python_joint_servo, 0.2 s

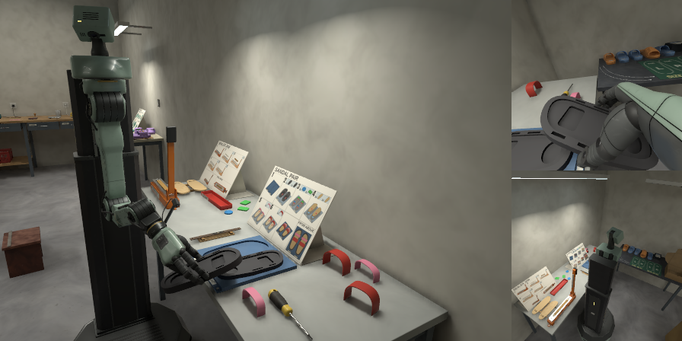R joints -7 -6 118 18 -61 37, 568 170 80, 19 66 -73, 96 -27 0, 102, tips 20 -3 149, 30 118 150, 8 119 150, -13 52 67. Torso joints 632. Base. Camera 1456 -144 644, -84 48 -26, 50 87 1
arm.servo_j([-0.119, -0.105, 2.068, 0.320, -1.058, 0.637])
arm.gripper.move(0.102)
arm.move_thumb(0.020, -0.003, 0.149)
arm.move_index(0.030, 0.118, 0.150)
arm.move_middle(0.008, 0.119, 0.150)
arm.move_ring(-0.013, 0.052, 0.067)
torso.move(0.632)
base.move(0.000, 0.000, 0.000)

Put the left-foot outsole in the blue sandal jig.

arm.servo_j([-0.259, -0.127, 2.120, 0.217, -1.075, 0.739])
arm.gripper.move(0.087)
arm.move_thumb(0.021, 0.025, 0.150)
arm.move_index(0.030, 0.104, 0.152)
arm.move_middle(0.008, 0.105, 0.150)
